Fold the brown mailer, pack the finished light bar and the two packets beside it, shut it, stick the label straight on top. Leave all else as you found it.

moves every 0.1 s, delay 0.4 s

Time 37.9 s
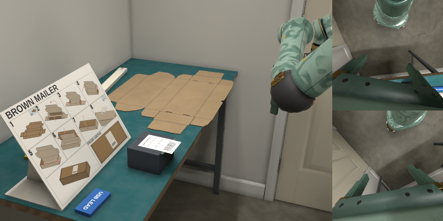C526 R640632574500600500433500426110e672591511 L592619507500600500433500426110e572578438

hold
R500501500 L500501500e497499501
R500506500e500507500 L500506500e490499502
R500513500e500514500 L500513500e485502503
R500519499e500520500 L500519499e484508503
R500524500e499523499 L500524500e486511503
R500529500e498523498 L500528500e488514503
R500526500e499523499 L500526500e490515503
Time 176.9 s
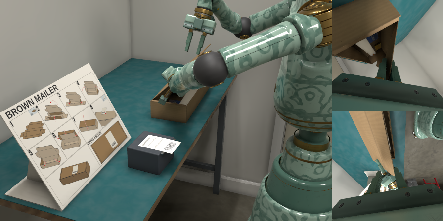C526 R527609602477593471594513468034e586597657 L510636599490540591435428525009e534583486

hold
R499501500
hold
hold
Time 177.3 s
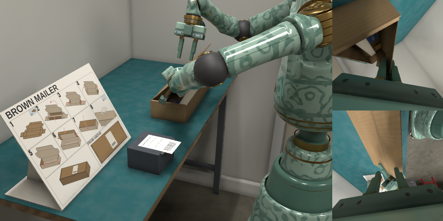C526 R522616604482594470594508468037e585599653 L510636599490540591435428525009e534583486

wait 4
R499500500
hold
hold
hold
R507506498
R513511496
R514513496501500502500
R511513496501500504515 L498501499
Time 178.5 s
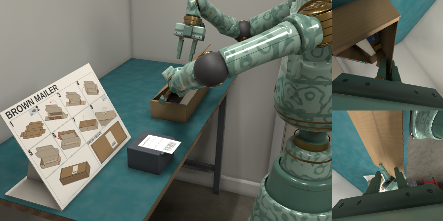C526 R521616604481594470594509468037e585600653 L510637599490540591435428525009e534583486

R507516497502499505500e514519495
R503519498502499506518e516522491
R498524501504500510500
R493527503506500515500 L497496500501498499500
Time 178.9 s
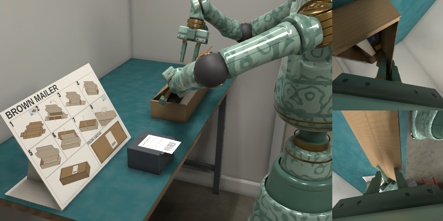C526 R525619603480593471594510467036e588603654 L511637599491540591436427525009e534584485

R488527506508500520497 L500496501501499500500
R486523507509500522490 L503497500502500500500
R488518506508501521500 L506499500503501502500
R490514505507501519495 L508501500504501504500
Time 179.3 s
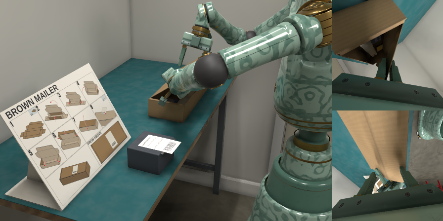C526 R526626602470591473592521468067e594611651 L510638598490540591437427525011e534584486

R495511503507500517500 L509503500504501506500
R499509502506500515496 L509505499504501508500
R502509501504500511500 L510507499505502509500
R503509500503500509497 L510509499505502511500
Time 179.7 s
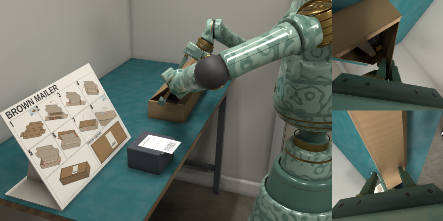C526 R522635603446582481583548471058e606621648 L509638598487539591439425524009e535585485

R503509500503501508500 L510509499505501512500
R503509500503501506494 L509509498505501511500
R503508499502500504500 L508508499504501509500
R502507500 L507507499503501507500
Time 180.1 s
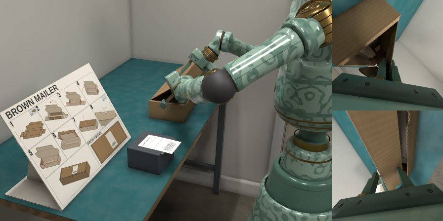C526 R522640604432572487573564475052e614625650 L511640598483532593448417519009e540595482

R500504500 L506505499
hold
R498499501
hold
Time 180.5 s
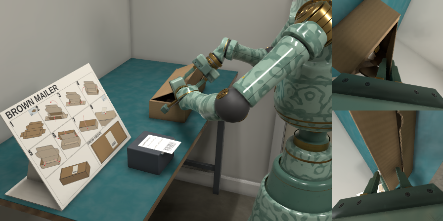C526 R524644603427567489568570477046e619627650 L512643597478523595463408514009e549607481

R498499501500500501492 L504501500500501500511
R499500501 L504501499
R500502500 L502501497
L497500487
R500502501500501500500 L492499476500500499500
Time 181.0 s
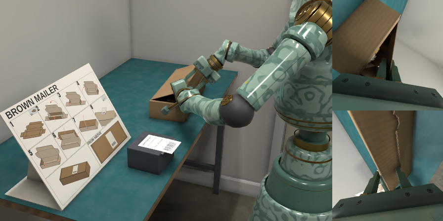C526 R524645603427567489568570477045e620627650 L513644597478521595466407513009e552610481

R501501500500502494500 L488498468
R502502500500503488507 L487498467500500499500
R503502499500503484500 L488498468500499498500
R504502499500503483512e481501480 L490498471500497496503
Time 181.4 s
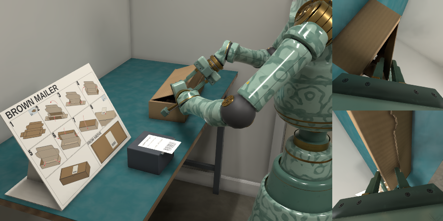C526 R525645603426567488567570477040e621627650 L512644594478522595466407513020e553610479

R505499498500503483500e481500479 L493497478500491489500
R506500498499503483508 L496495486501484481506
R508507497497502481500 L499493492501479477500
R510514496495501479505 L501493494500477476503
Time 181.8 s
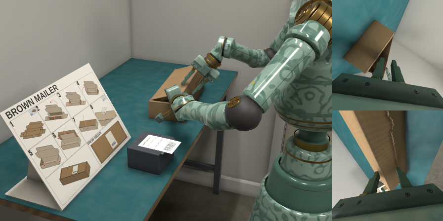C526 R525646603438578491577558474052e616627647 L507644580478522595464408513020e555607471

R511519496495501481500 L501493494500477475500
R509518497496500486500 L502495494500478475500
R507516498497500491500 L504495494500478475500
R504512499 L505495494499477475505
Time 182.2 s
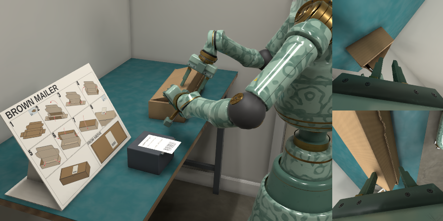C526 R528648602460591491588536470065e609626639 L506641575463529588439421500029e555602464

R502507500499500498500 L504495494499477475500
R501503500 L504494495500478475503
L505495495500478475500e490497511
L505495495500477475503e489497513
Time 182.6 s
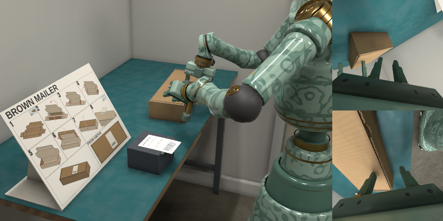C526 R531654601476596486593519468065e606626635 L507639572450545574418448476034e552597463

L505494495499477476500
L505494495499479477500
L504496497500487485500
L501498499500495494500
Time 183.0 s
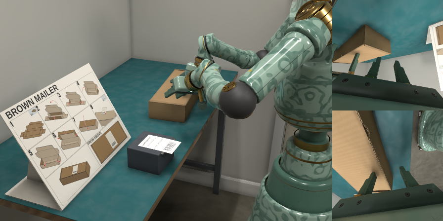C526 R531655601476596486593518468066e606626635 L509637569449564558417479449040e549596466

hold
hold
hold
hold
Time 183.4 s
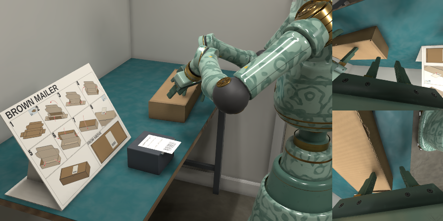C526 R531655601476596486593518468065e606626635 L511636568455576546428500430040e545595470

R500487500 L494503512499492498489
R500473504499503500490 L487507524498483495472
R498470523497513502500 L482510534496476493500
R496479543494524503483 L481512538495473492488
R495489557492531504500e516503517 L483514536496474493500
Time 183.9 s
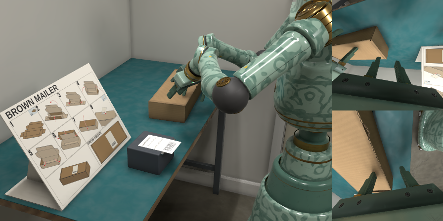C526 R531655601477596486593518468065e606626636 L511636568455577545429500429040e545595471

R495495562491535505489 L487515530497478494500
R496498562492536505500 L493518517498486496500
R496498563492535505489 L497520507
R495499564492535505500 L500518501
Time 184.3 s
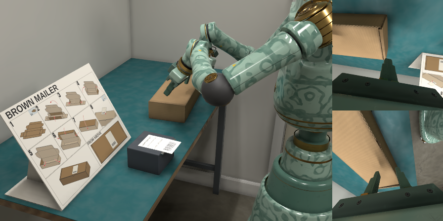C526 R530645612471595486583518447043e606625639 L503641582452584525457502410000e540600493

R496499564492535505489e510500508 L500514499
R496499564492536505500 L501510500
R497499563492535505490 L500510499
R496502559493533505500 L500511499
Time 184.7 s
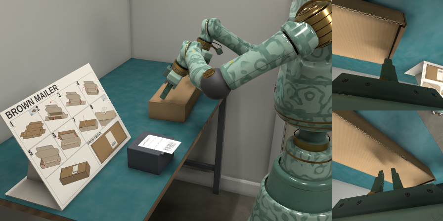C526 R528644638459591493545513412021e614626646 L500649588453587515472501404000e541602509

R496505551494528504500 L500511499
R497513532496518503500
R498520514499508501500
R499520503
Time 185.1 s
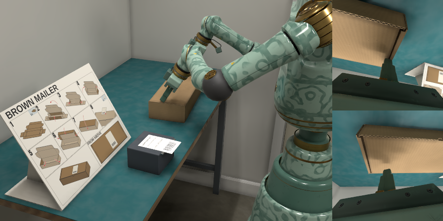C526 R526643665452588505495503400000e616626650 L500651588452586516472502404000e542603509

R499515500
R499511500
R499510500
R499510500
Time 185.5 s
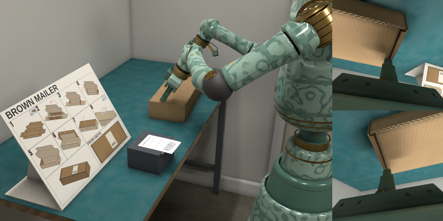C526 R525649676452587512473498404000e617625651 L500651588451586516472502404000e542604509

R500511500
hold
hold
R500503500 L500504499
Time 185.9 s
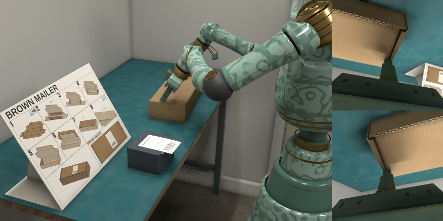C526 R525652676450586512473498404000e618626651 L500651588451586516472502404000e542604509

R500495501 L500495498e496495497
R499486504500495498500 L501483493498503501500e493491491
R499478507502488499500 L502474484496507504510
R501480512504480498500 L507479465491514509509
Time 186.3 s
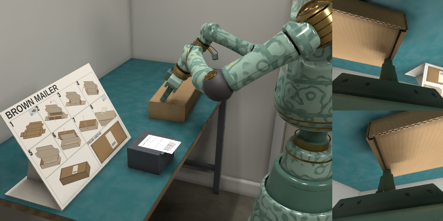C526 R525652676450586512473498404000e618626651 L500651588451586516472502404000e542604509

R501486517505475497500 L510489449487522513503
R501490519505472496500 L511495440485526516500
R501491519506471497500 L511497438484527516506
R501491519506471497500e490481518 L512497438484527516500e514478432
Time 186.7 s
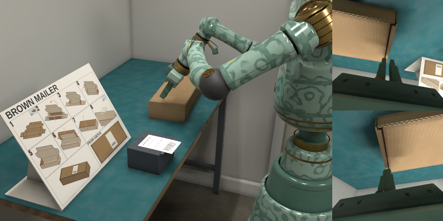C526 R525646678451587508484500401000e617624654 L501644584450585516466497406010e540601505

R501492520505472497500e487481516 L513497439484527516506
R502492520505472497500e486479515 L513496439484527517500
R502492520506472497500 L513497439484527516506
R502491519506474497500 L514496440484527516500
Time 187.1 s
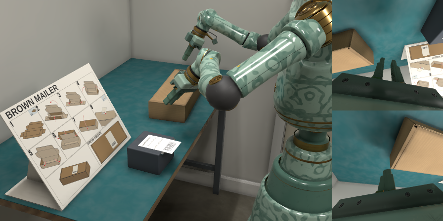C526 R525642686454589496524508403000e615617664 L506641560438576519439468428019e542597480

R502493516505478497500 L514497440484527516506
R502495511503485498500 L514496441485527517500
R501497506502491499500 L513496442485527517505
L514496446486526516500
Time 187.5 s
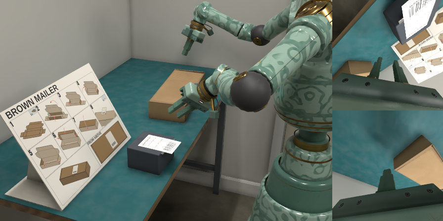C526 R525638695462591485561513422000e609608670 L511640535430565529429439465031e553585453

L513497451487523514500
L511499462490518510500
L507499473493513507500
L504500485496508504500
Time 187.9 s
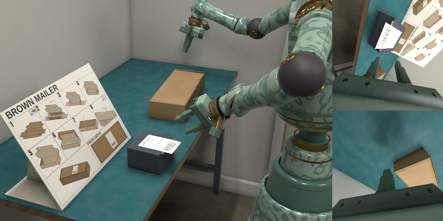C526 R526637699468593482576514436000e604601673 L517638510429556542441420507042e574567433

L502500492498504502503
hold
hold
hold
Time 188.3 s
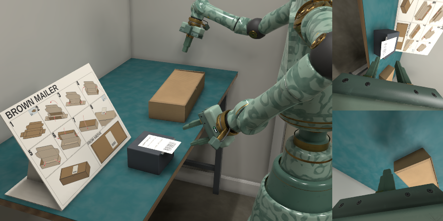C526 R526637699468593482575514436000e604601673 L521638496433553551456415531042e587555429

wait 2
L496510502505500507500
L493521504510500515500
L492527506514500519500
L493526507515500518500
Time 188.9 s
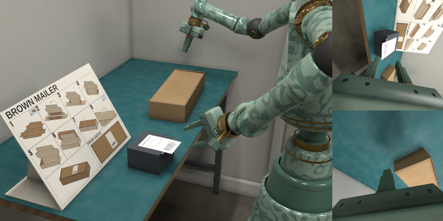C526 R526637699468593482575514436000e604601673 L522638495433553552458415532045e588554428

L492520510512501514500
L489513512508500510496
L486507511504499506500
L486503510502499503489e487510510
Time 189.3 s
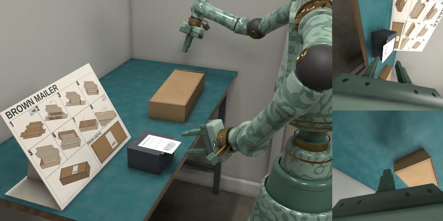C526 R526637699468593482575514436000e604601673 L519645496426535557473406522045e579564431

L487500509
L489499508500500500470
L494500505
hold
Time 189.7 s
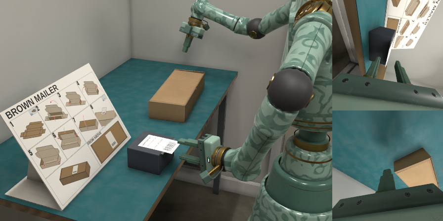C526 R526637699468593482575514436000e604601673 L514651500422515561488401509041e570578438

hold
hold
hold
L500499500
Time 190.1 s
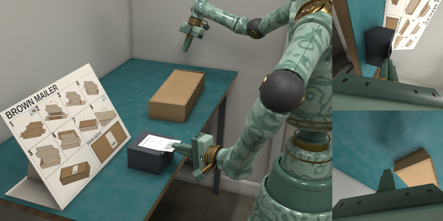C526 R526637699468593482575514436000e604601673 L510651503422513561489401508000e567579440

L500493501499500499500
L500485501498500499500
L500479500498500499500
L501476499499500499500
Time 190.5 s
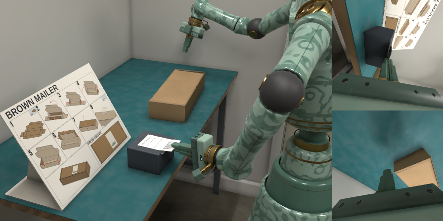C526 R526637699468593482575514436000e604601673 L510651503422513561490401508000e567579440

L502476498499500499500
L503477498499500499500
L502484499
L501491499
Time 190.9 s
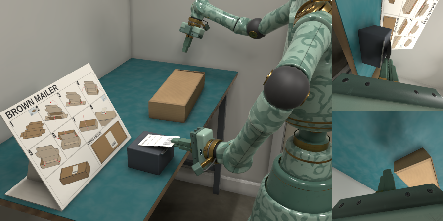C526 R526637699468593482575514436000e604601673 L510646504422515561488401510000e569575437

hold
hold
hold
L503499516
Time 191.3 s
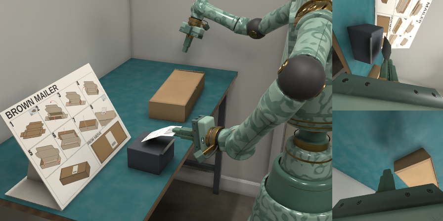C526 R526637699468593482575514436000e604601673 L511637503422517560486402511000e574568434

L506500533500499500500
L508500551500498500500
L510500562500498500500
L511500568500498499500e467533531
